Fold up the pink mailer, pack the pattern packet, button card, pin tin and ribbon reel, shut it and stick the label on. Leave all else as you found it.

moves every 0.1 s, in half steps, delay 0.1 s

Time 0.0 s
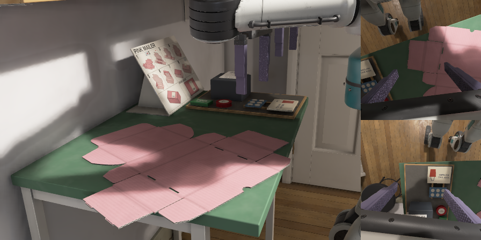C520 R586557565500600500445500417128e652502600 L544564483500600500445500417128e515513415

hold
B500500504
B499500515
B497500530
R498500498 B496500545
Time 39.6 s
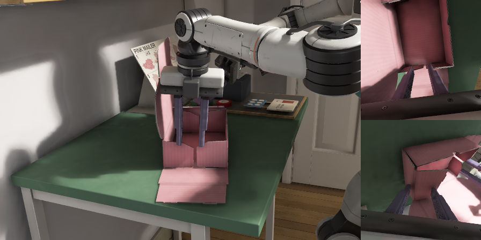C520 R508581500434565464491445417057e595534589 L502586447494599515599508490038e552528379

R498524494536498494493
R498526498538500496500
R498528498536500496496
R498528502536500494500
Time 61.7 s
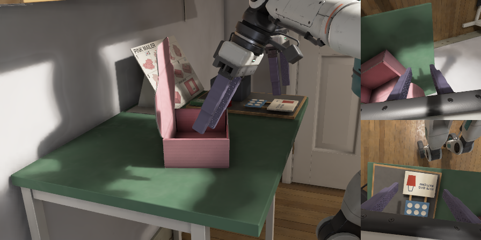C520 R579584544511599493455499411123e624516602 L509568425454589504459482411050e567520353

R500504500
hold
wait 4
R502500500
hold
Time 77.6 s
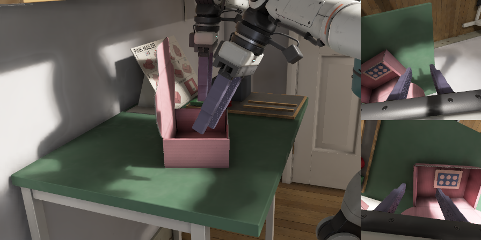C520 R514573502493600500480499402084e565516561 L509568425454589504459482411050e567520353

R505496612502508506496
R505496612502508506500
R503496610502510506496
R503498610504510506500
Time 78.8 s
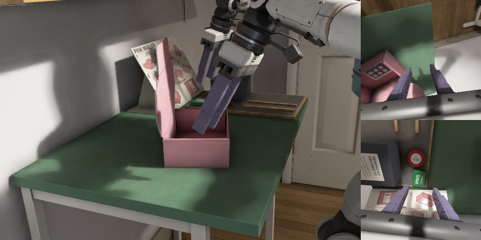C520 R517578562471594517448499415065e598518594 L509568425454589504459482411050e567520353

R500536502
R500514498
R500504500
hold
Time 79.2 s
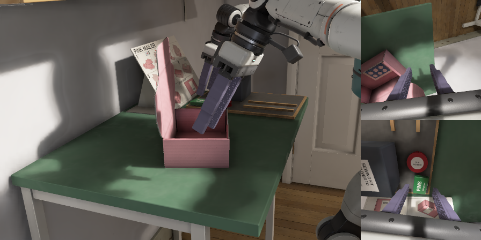C520 R517588564471594517447499415065e599521594 L509568425454589503459482411050e567520353

hold
R492528504
R484552510
R486550510
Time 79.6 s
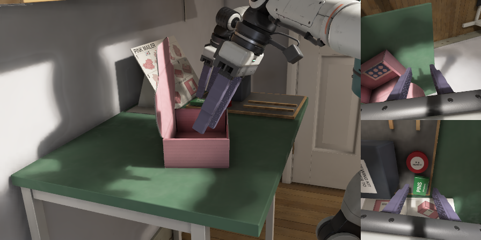C520 R516592564471594517447499415065e599521594 L509568425454589504459482411050e567520353

R490530508
R496514502
hold
R500500500
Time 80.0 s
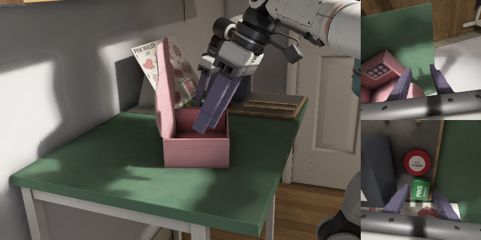C520 R515598566471594517447499415065e598524593 L509568425454589503459482411050e567520353

R500500500500500500460
R500500500500502500460
R500500500500500500460
R500500500500500500460
R500500500500500500460
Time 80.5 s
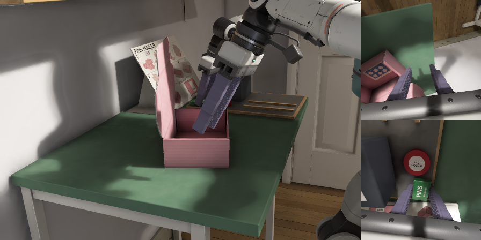C520 R515598566471594517447499415044e598524593 L509568425454589503459482411050e567520353

R500500500500500500490
R500496500500500500490
R500484500500500500490
R500468500
R500456500
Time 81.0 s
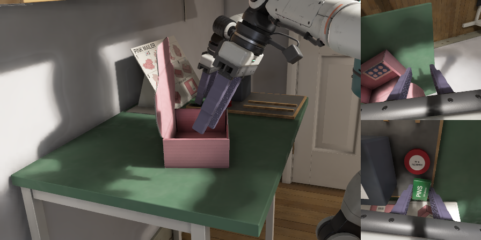C520 R515595566471594517447499415044e598524593 L509568425454589503459482411050e567520353

R500452500
R500468500
hold
hold
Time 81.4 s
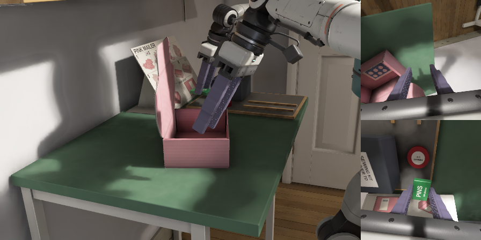C520 R515587565471594517447499415044e598521594 L509568425454589503459482411050e567520353

R498456500
R500414492500498500500
R502418468500490500500
R502450442500478500500
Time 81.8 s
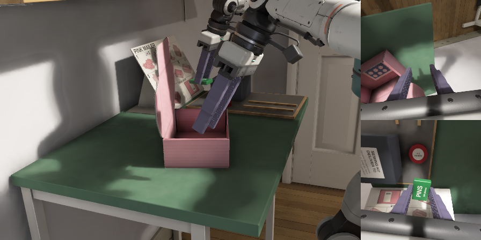C520 R515576564470594516448498415044e598518594 L509568425454589503459482411050e567520353

R503478420500470500500
R503492404500468500500
R501500398500478500500
R497504396500486500500
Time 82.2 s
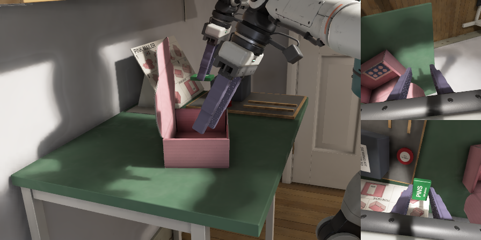C520 R515571546467594510467499406044e593517591 L509568425454589503459482411050e567520353

R495504394500490500500
R497504394500490500500
R497504396498490500500
R495504396498492500500
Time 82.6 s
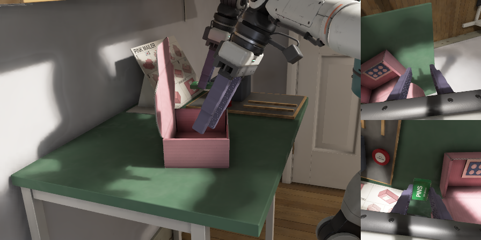C520 R514572523467594508475499403044e580518581 L509568425454589503459482411050e567520353

R495504394498492500500
R495502394500490500500
R495502396500490500500
R495502396498490502500
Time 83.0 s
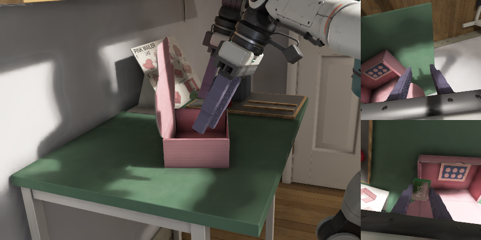C520 R513573500467594505481499402044e568519566 L509568425454589503459482411050e567520353

R495504394498490502500
R497508398500492500500
R497532414500492500500
R496562436
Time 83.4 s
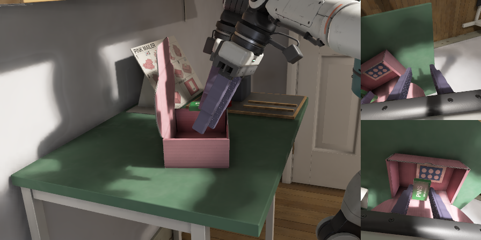C520 R512575477467594503488499401044e560519547 L509568425454589503459482411050e567520353

R498584466498496502500
R500590490
R500572500
R500546502500500500513
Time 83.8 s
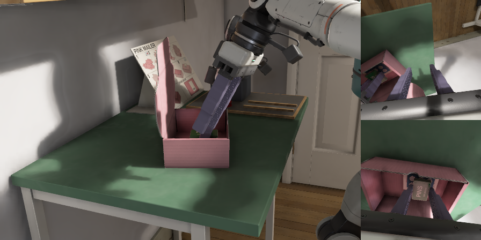C520 R511592471466594502490499401044e559526540 L509568425454589503459482411050e567520353

R500522500
hold
hold
hold
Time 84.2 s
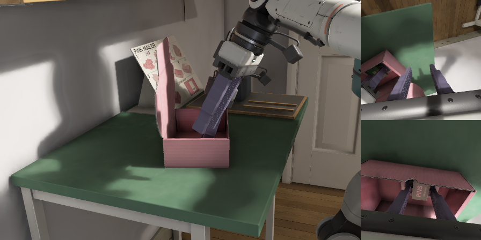C520 R511597471466594503490499401057e560529540 L509568425454589504459482411050e567520353

hold
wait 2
R502454500
R504410504
R508398516498504500500
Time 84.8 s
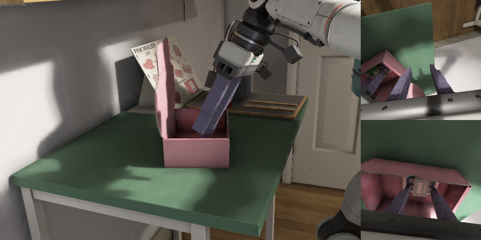C520 R511590471466594502490499401057e560528540 L509568425454589503459482411050e567520353

R510412534498508498503
R512442564498518494500
R515472590498528492506e518494562
R517490602498532492500e526508570
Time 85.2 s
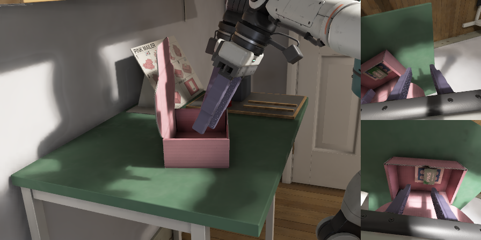C520 R514574481468595504480497402057e560518547 L509568425454589504459482411050e567520353

R515496604498532494500
R515498604498530494500
R515498606498530492505
R515498606498532492500
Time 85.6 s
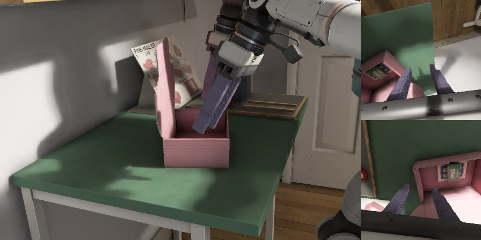C520 R518573504474596508458497409068e567519563 L509568425454589504459482411050e567520353

R517498606498532492500
R517498604498530492500
R515496604496530494504
R517496604496530494500
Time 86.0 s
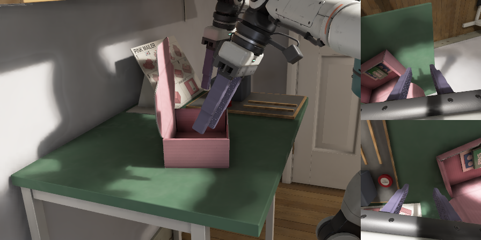C520 R521572527482598511438497422072e577519577 L509568425454589504459482411050e567520353

R517498600498530494500
R518500578498532494500
R516500552494534494500
R514500534494536496500
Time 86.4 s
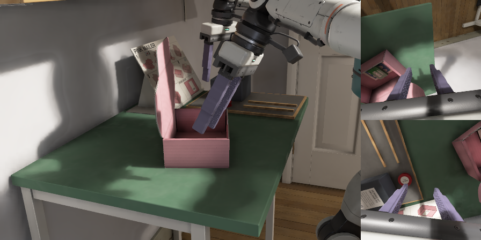C520 R525572546489599511421498439072e588518587 L509568425454589504459482411050e567520353

R512502526494536496503
R512502520492536496500
R512502520492536498500
R514504520492536498500
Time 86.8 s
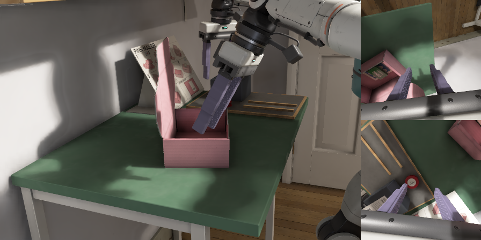C520 R528572552494600508407497463075e591518590 L509568425454589504459482411050e567520353

R514504518492534498500
R512506516492534498500
R510508516494536496500
R510514516494534496500
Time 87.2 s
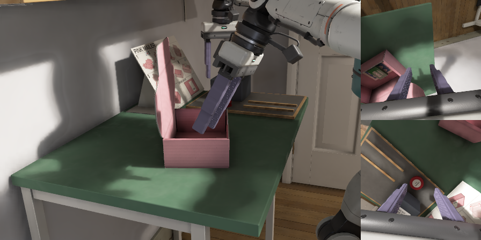C520 R531573556497600503401497489075e595519592 L509568425454589504459482411050e567520353

R512524516494528498500
R510550512496516500500
R506570508498506500500
R504560504
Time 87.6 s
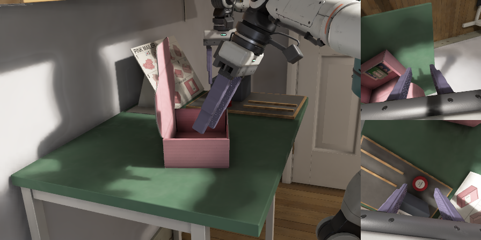C520 R533581559499600500400499507075e599521594 L509568425454589504459482411050e567520353

R500534502
R500514500
hold
hold
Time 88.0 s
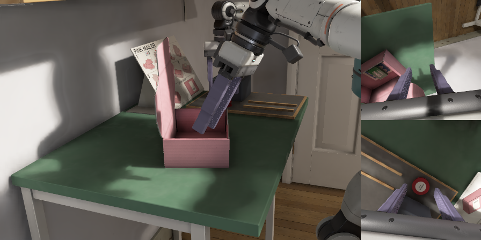C520 R533588559499600500400499507075e600524594 L509568425454589503459482411050e567520353

hold
R500530500
R502556502
R502554502
R500532500
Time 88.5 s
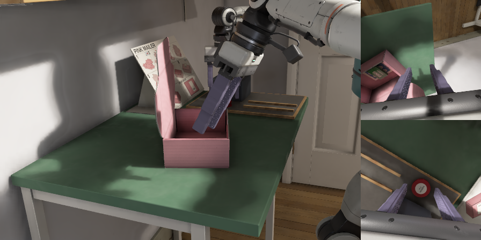C520 R533594559499600500400499507075e601526594 L509568425454589503459482411050e567520353

R500514500
hold
hold
R500500500500500500460
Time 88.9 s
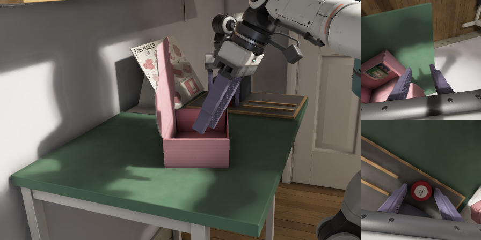C520 R533599559499600500400499507075e601527594 L509568425454589503459482411050e567520353

R500500500500500500460
R500500500500500500460
hold
R500500500500500500460
R500500500500500500490
R500496500500500500490
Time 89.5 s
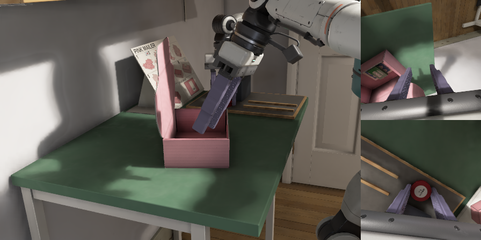C520 R533599559499600500400499507054e601527594 L509568425454589503459482411050e567520353

R500484500500500500490
R500468500
R500456500
R500452500
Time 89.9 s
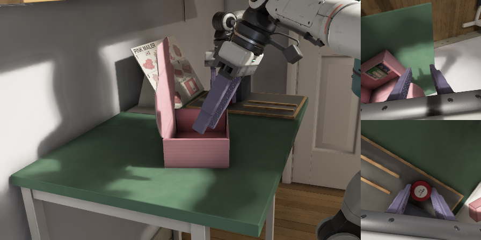C520 R534595559499600500400499507054e601526594 L509568425454589503459482411050e567520353

R500470500
R500490500
hold
hold
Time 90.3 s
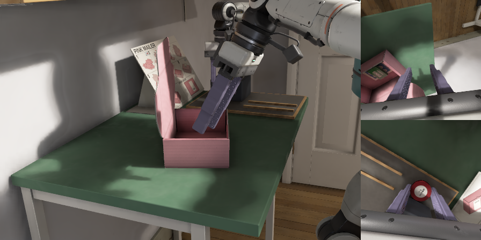C520 R534589559499600500400499507054e601524595 L509568425454589503459482411050e567520353

R498454498
R496414494
R480416472500502500500
R462442444
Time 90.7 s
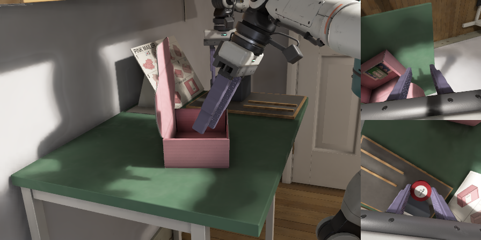C520 R533577558498600500400498507054e600521594 L509568425454589503459482411050e567520353

R454472422500502498500e426492454
R457492410e428498448
R465502402500502502500e434500446
R473506398500502502500e440502444
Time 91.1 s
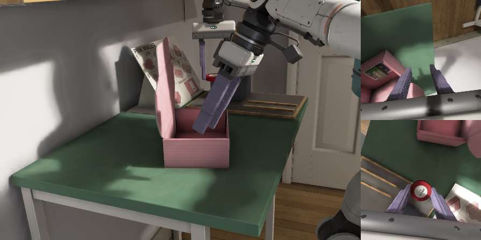C520 R523572541500600500400500509054e585520585 L509568425454589503459482411050e567520353

R477504396500502502500e444504440
R479504396
R477506398
R477506398
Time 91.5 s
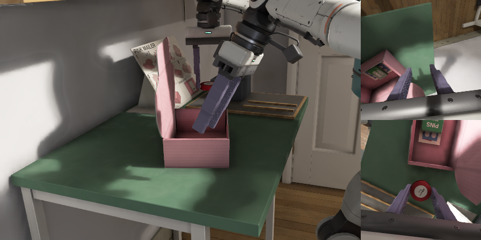C520 R518573518499600500400499510054e572520572 L509568425454589503459482411050e567520353

R477508398500502500500
R479518404
R484550430
R492582460498500502500
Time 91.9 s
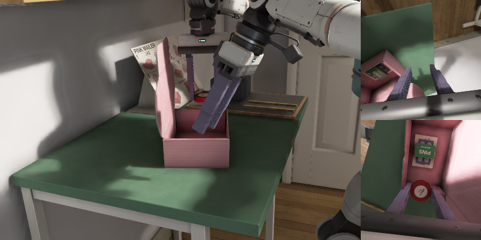C520 R513576497500600501401500511054e562520554 L509568425454589503459482411050e567520353

R496596484
R498596496
R500574500
R500546500500500502513
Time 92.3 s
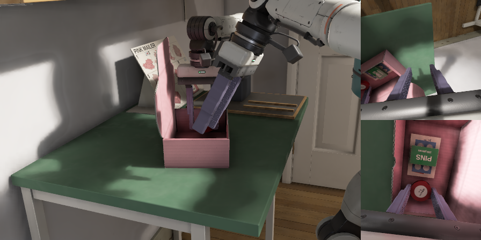C520 R512596493500600500401500511054e563529549 L509568425454589503459482411050e567520353

R500520502
hold
R500500500
hold
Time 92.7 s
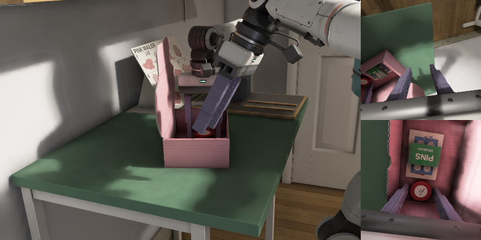C520 R512600493498600500401498511067e563532549 L509568425454589504459482411050e567520353

hold
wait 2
R502454498 L480500516508512500504
R504408494500500500497 L462498532516524500507
R504390496 L456498538520528500500
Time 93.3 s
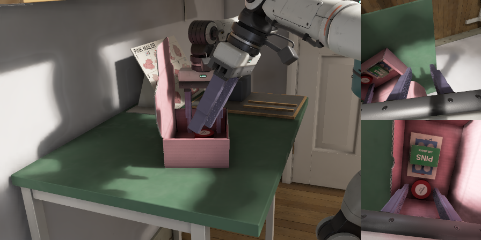C520 R512593493498600500401498511067e563530550 L506568427454588510453486413050e567520353

R506400502500498498500 L456496538522528502511
R506430510502488502500 L454498540522528502500
R506462514504476506500 L458498536520524502500
R506480518506468508500 L474498522512514502500
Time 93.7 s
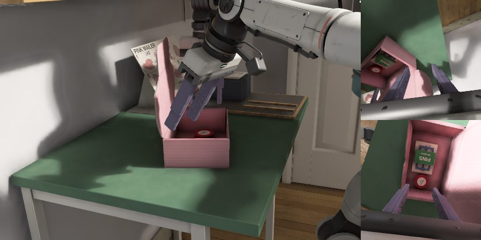C520 R514575494496600500400496505064e562521552 L496568435459585532436498423061e567522353

R506486518508464508500 L492498508506506502500
R506490518508464510500
R506492518506466510500
R508494520506466510500
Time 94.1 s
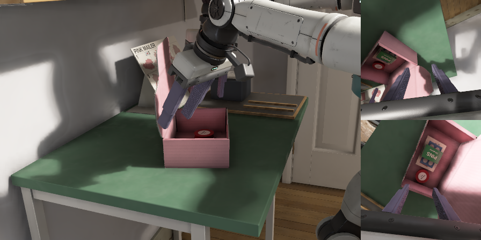C520 R515572498488599504403489478064e563518556 L494568437460583538433501426061e567524353

R508494524506466510497
R508494524506464510500
R506494524506464508500
R506496524508466508500
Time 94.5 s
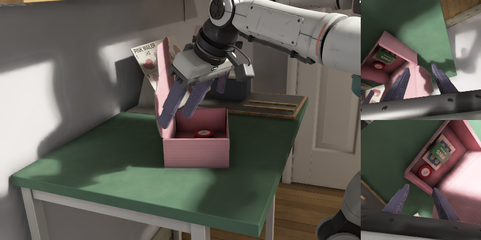C520 R517571503479598504414484452064e567517564 L494567437459583538433501426061e567524353

R508496524508466510500
R508494524506466510500
R506494524506466510500
R502494522506466510500
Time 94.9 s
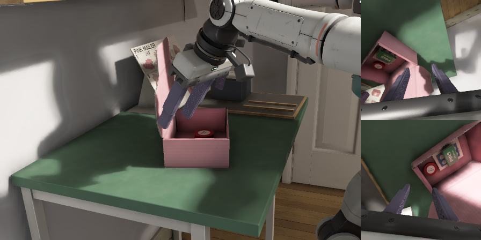C520 R518570508471596502430481431061e571516571 L494567437459583538433501426061e567524353

R500494520506466510500
R500496520506466510500
R498496518506466510500
R494496516508466510500
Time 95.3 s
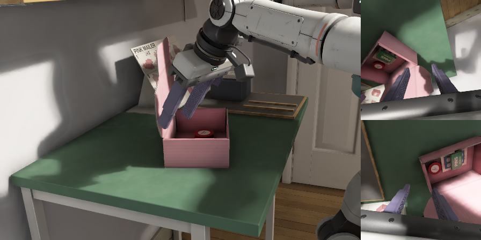C520 R518569512463593498453480414061e577516579 L494568437459583538433501426061e567524353

R492498514508464510500
R490498514506464508500
R488496512506466510500
R484496510506466510500
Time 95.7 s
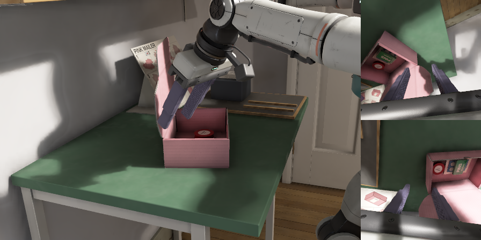C520 R516568516458590492479482404061e583516584 L494568437459583538433501426061e567524353

R484498508506466510500
R480498506506466510500
R478498504506466510500
R476498504506464510500
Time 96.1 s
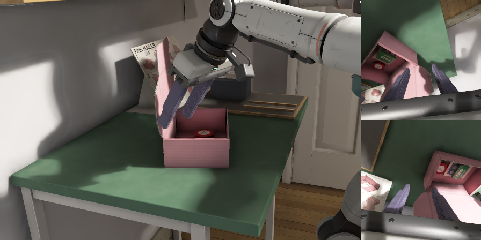C520 R512567517454587485506486401061e587516587 L494567437459583538433501426061e567524353

R476498504506464510500
R476498502506466512500
R474498502506466512500
R474498502506466510500
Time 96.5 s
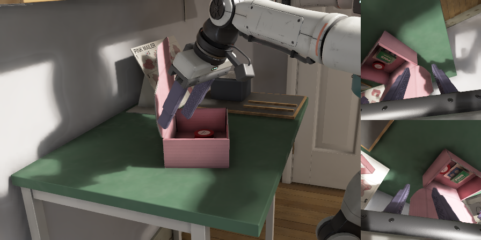C520 R507567518452584476533492406061e589517589 L494568437459583538433501426061e567524353

R476498504506468510500
R486498502504480506500
hold
hold
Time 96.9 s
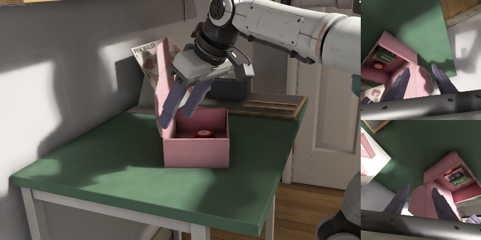C520 R503566518453583470550497414061e590517589 L494568437459583538433501426061e567524353

hold
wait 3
L504498500
hold
hold
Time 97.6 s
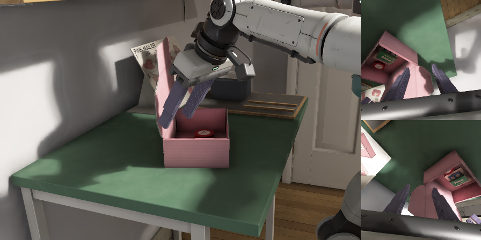C520 R503566518453583470550497413061e590517589 L495567437459583538433501426061e567524353

hold
R476502486 L480500518
R452502472500500500497 L460500536500500500497
R442502466 L450502546
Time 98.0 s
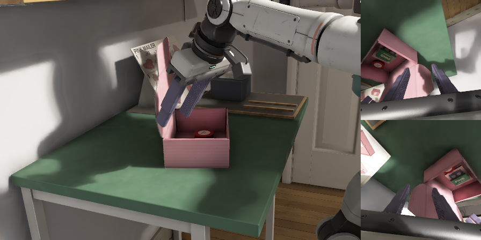C520 R500566516453583470550497413061e588518588 L492567440459583538433501426061e566524355

R448500470500502502500 L454502540500496502500
R472498482500514502500 L476500524500484502493
R496500494502530502500 L498498506500470502489
R510498496502536502488 L510500500498464502500
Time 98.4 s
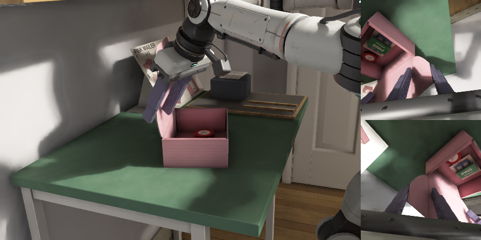C520 R491567512451583475543498410059e579518580 L484568446457583534439501421047e559524364

R514498494500536500480 L514500502500464500492
R516500490498536500500 L518500508500464500500
R518500486500536502483 L522500510500464500483
R520500484500536500500 L524500510500464500500
